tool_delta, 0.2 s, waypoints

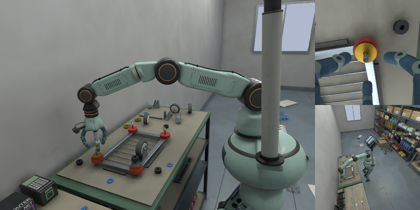R -307 499 862, -1 100 -1, -44 1 90, 59, tips 0 -37 146, 33 19 146, -33 19 147. Base. Camera 607, -2 34 94, 100 4 0

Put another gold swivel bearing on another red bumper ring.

R483532487500499494501t500500500i501501500m500500500 B500500500
